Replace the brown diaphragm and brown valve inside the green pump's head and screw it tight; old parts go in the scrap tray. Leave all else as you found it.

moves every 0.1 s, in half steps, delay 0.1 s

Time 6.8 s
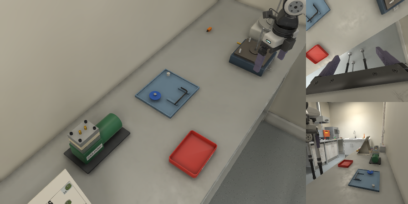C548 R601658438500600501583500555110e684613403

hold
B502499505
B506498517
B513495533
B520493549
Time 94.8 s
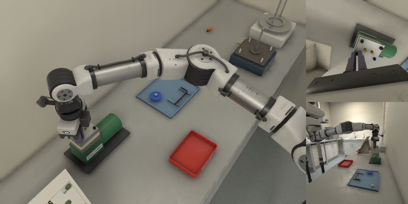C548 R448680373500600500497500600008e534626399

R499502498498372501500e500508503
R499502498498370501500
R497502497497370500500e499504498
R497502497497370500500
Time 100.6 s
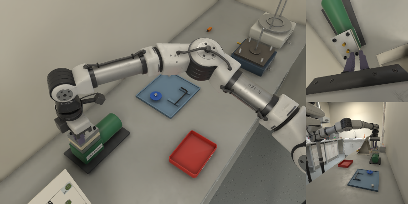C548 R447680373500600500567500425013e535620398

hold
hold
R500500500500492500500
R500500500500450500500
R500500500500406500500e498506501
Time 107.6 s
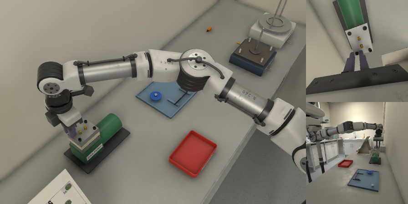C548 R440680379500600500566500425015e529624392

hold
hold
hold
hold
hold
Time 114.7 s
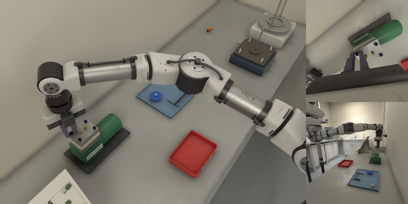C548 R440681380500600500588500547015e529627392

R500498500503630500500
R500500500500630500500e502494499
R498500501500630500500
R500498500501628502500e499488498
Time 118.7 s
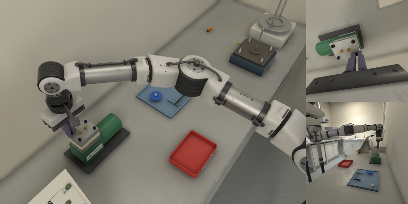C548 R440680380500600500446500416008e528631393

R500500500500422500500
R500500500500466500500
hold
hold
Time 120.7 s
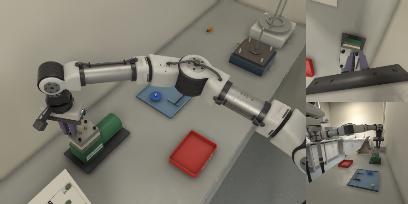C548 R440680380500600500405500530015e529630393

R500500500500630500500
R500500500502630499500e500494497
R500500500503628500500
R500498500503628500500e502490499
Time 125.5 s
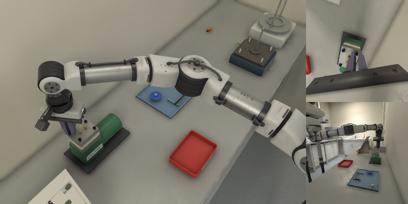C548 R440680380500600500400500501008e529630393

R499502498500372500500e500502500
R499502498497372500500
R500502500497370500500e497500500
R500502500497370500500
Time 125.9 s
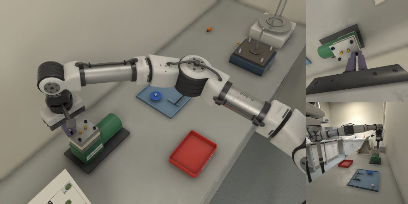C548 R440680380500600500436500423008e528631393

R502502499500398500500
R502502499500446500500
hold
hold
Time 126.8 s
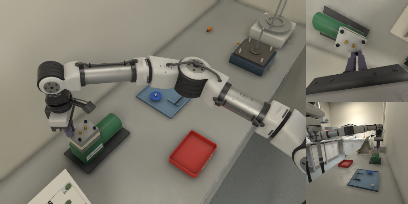C548 R439680380500600500501500400014e528632393

R500498500500528500500
R500498500503574500500e503494500
R500500500503612500500
R500500500503628500500e503492500
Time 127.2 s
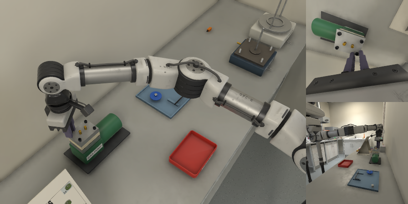C548 R439680380500600500479500402014e528632393

R500500500500630500500
R500500500500628500500e503492500
R500500500500628500500
R500500500503630500500
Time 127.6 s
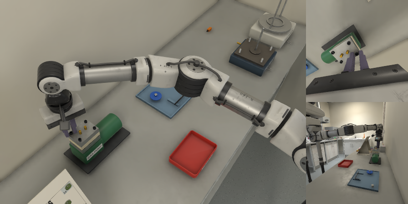C548 R439680380500600500411500454014e528631393

R500498500503630500500e499494498
R500500500502628499500
R500500500500628500500e503492500
R502500499500630500500
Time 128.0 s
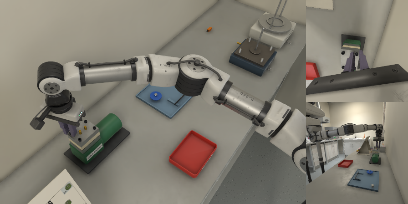C548 R439680380500600500409500541014e528630393

R501500502503630500500e500492500
R500500500502628499500
R500500500502628499500e503492497
R500500500500630500500
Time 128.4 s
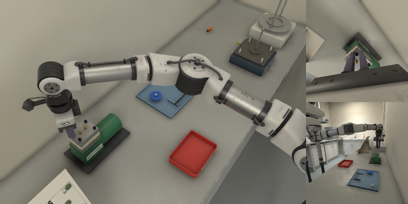C548 R440680380500600500474500597014e529629393

R500500500501630502500
R500500500503628500500e502492499
R500500500503628500500
R500498500503628500500
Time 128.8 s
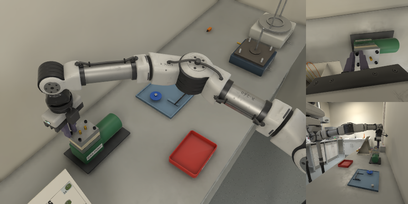C548 R440680380500600500559500580014e529628393

R500500500500630500500e502494499
R500500500500630500500
R500500500501630502500e503486500
R500500500501628502500
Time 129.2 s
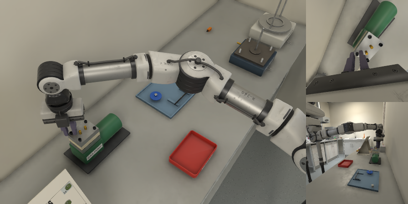C548 R440680380500600500600500504014e529626392

R498500501503628500500
R500500500500628500500e497492497
R499500498500602500500
R501498502500556500500
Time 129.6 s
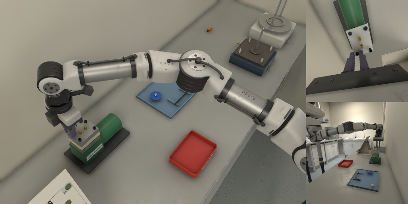C548 R439680379500600500566500425014e529625392

hold
hold
hold
R500500500500500500486
hold
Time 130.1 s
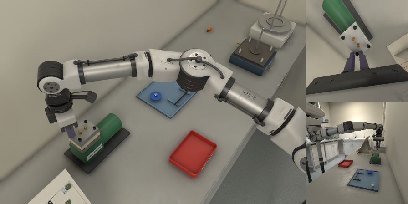C548 R440680380500600500546500411014e529624392

hold
hold
hold
hold
R500500500500472500500
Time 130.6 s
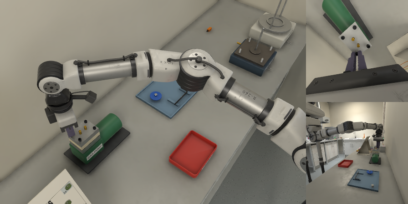C548 R440680380500600500546500411008e529624392

R500500500500426500500
R500500500500388500500e501504502
R500500500498374501500
R500500500497372500500
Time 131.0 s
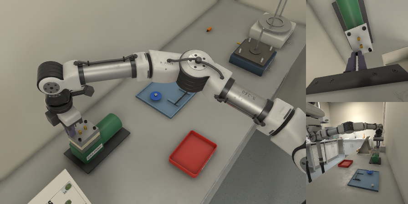C548 R440680380500600500579500438007e529625392

R500500500497370500500e498506501
R500500500499370498500
R498500501500372500500
R498500501497372500500e503506500
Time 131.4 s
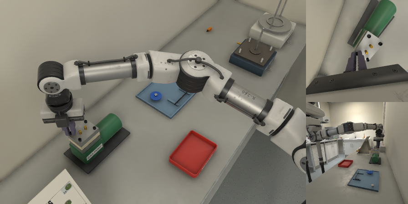C548 R440680380500600500597500523007e529626392

R498500501497372500500
R500500500500370500500
R500500500500370500500e501506502
R500500500498370501500
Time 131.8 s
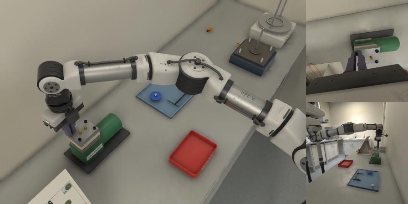C548 R440680380500600500544500590007e529628393

R500500500497372500500e500502500
R500500500499372498500
R500500500500372500500e496500498
R500500500498370501500
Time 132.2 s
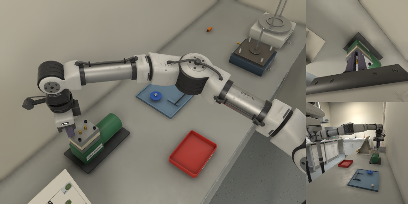C548 R440680380500600500457500590007e529629393

R500502500497370500500
R500502500499372498500e499506498
R500502500499372498500
R500502500499372498500e497502497
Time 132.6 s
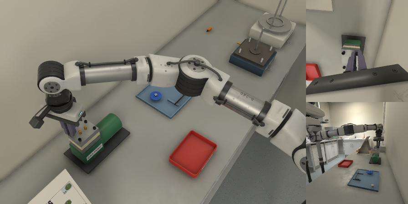C548 R440680380500600500403500523007e529630393

R500502500497370500500
R500502500497370500500e500500500
R500502500497370500500
R500502500500372500500
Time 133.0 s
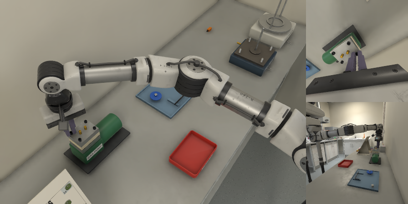C548 R440680380500600500421500439007e528631393

R500502500498372501500e500502503
R500502500497398500500
R500502500500444500500
hold
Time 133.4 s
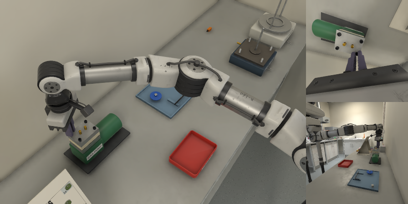C548 R440680380500600500493500400007e528631393

hold
hold
R500502500500502500510
R500502500500500500507
hold
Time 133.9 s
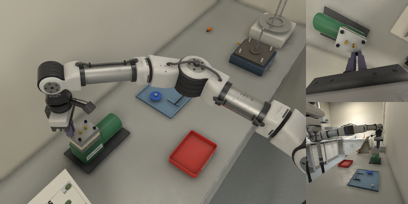C548 R440680380500600500500500400007e528631393

R500500500500500500500
R500498500500528500500
R500498500500574500500
R500500500500612500500e500496500
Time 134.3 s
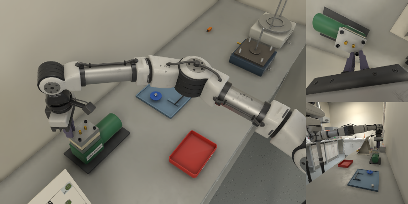C548 R440680380500600500495500400014e529631393

R500500500502626499500
R500500500503630500500e499492498
R499500498503628500500
R500500500501628502500e498492501
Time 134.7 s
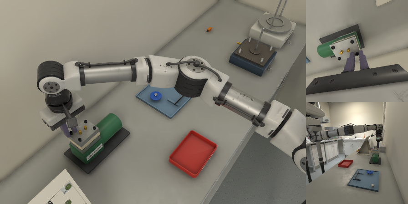C548 R440680380500600500423500436014e528631393

R500500500500628500500
R501500502500630500500
R500500500502630499500e500496497
R500500500503628500500
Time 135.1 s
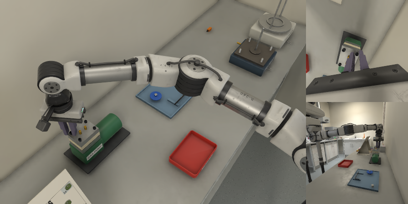C548 R440680380500600500402500519014e529630393

R500498500503628500500e502490499
R500500500500628500500
R498500501500630500500e500492497
R500502500502630499500
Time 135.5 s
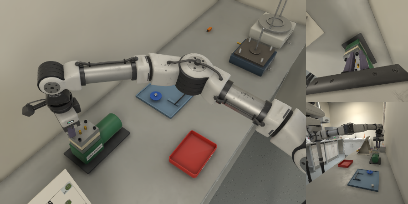C548 R440680380500600500453500588014e529629393

R500500500503628500500
R500498500503628500500e499496498
R500500500501628502500
R500500500500630500500e502488499
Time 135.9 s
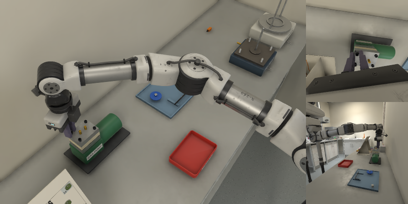C548 R440680380500600501540499592014e529628392

R500500500500630500500
R500498500503628500500
R500500500503628500500e502494499
R500502500501628502500
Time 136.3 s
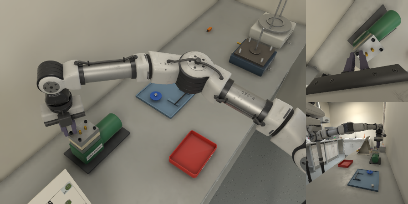C548 R440680380500600500596500526014e529627392

R500500500501630502500e499490498
R500500500500628500500
R500498500500628500500e499486496
R500500500500602500500
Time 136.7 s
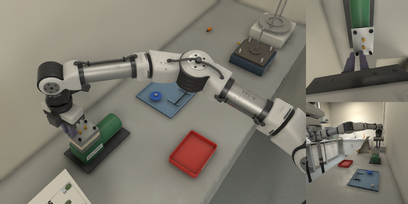C548 R439680380500600500581500442014e529625392

R500498500503556500500
hold
R500500500
hold
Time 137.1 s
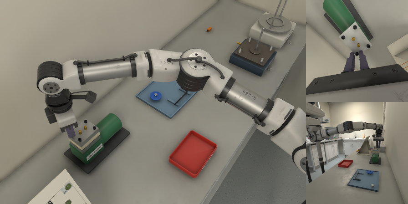C548 R440680380500600501546500411014e529624391

R500500500498500501486
hold
hold
hold
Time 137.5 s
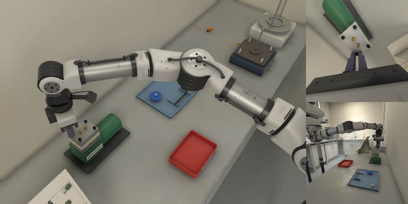C548 R440680380500600500546500411009e529624392

R500500500500490500500
R500500500500450500500
R500500500499404498500
R500500500499378498500e496508498
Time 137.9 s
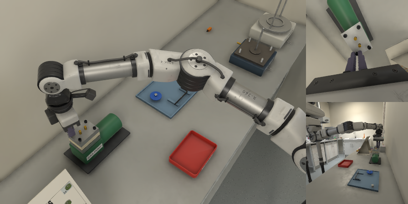C548 R440680380500600500564500423009e529624392

R500500500499372498500
R500500500498372501500e501504504
R498500501497372500500
R498500501497372500500e500504500
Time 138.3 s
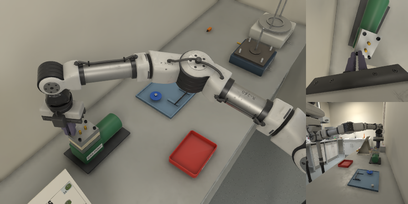C548 R440680379500600500600500501009e529626392

R498500501499372498500
R498500501500370500500
R498500501498370501500e503504503
R498500501498372501500
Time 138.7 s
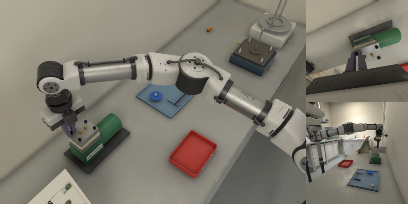C548 R440680380500600500562500579009e529628392

R498500501498372501500
R498500501498372501500e498502501
R497500500497370500500
R497500500500370500500
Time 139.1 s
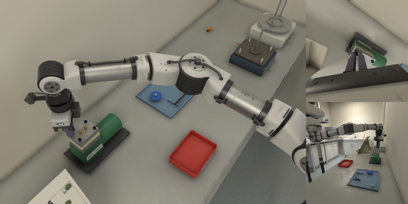C548 R440680380500600500478500598008e529629393

R497500500498372501500e501504502
R500502500498372501500
R500502500497372500500
R499502498499370498500e496502495
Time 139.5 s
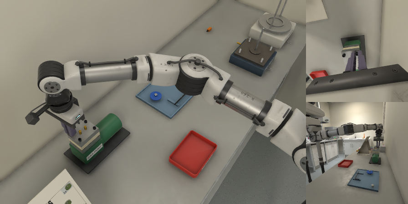C548 R440680380500600500410500544008e529629393

R499500498499370498500
R499500498498372501500
R500500500497372500500e501504502
R500498500497372500500
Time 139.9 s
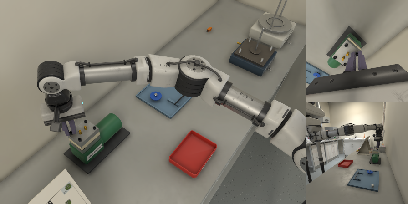C548 R440680380500600500409500458009e528630393

R500498500497370500500
R500498500498370501500e498498501
R500498500500380500500
R500496500500422500500
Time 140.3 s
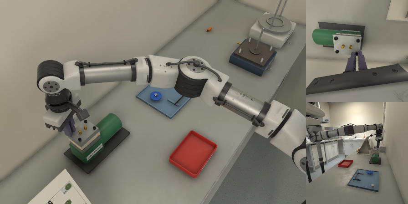C548 R440679380500600500476500403009e528631393

R500500500500466500500
hold
R500500500500500500500
hold
